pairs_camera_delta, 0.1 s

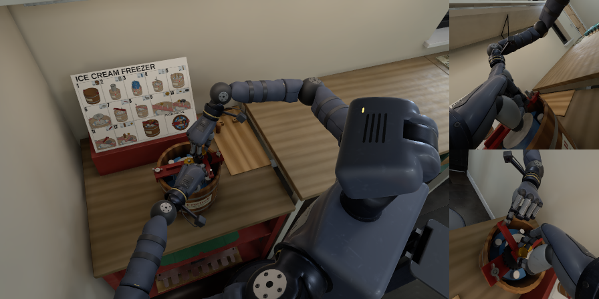R -77 9 1027, -6 62 79, -63 59 -51, 19, tips 12 30 124, 24 62 125, 7 65 125, -10 42 57, -21 40 52. L -66 88 981, 27 0 96, -38 92 10, 0, tips 21 -44 80, 17 -51 125, 6 -44 74, -10 -40 67, -22 -39 60. Base. Camera 1063, 6 -62 -78

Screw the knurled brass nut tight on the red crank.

R: position x=-1 y=-1 z=+1 rotation rx=-1.9 ry=+14.0 rz=+17.8 grip=-15 thumb thumb_x=+5 thumb_y=+17 thumb_z=-5 index index_x=-2 index_y=-7 index_z=-2 middle middle_x=+0 middle_y=-9 middle_z=-4 ring ring_x=-1 ring_y=+1 ring_z=-1 little little_x=+0 little_y=+1 little_z=-1 | L: position x=+0 y=+3 z=+4 rotation rx=-0.4 ry=+0.0 rz=+0.1 thumb thumb_x=+1 thumb_y=-1 thumb_z=+0 index index_x=-1 index_y=-1 index_z=+0 middle middle_x=+0 middle_y=+0 middle_z=+1 ring ring_x=+0 ring_y=+0 ring_z=+0 little little_x=-1 little_y=+0 little_z=+1 | base forward=+0 left=+0 turn_left=+0.0
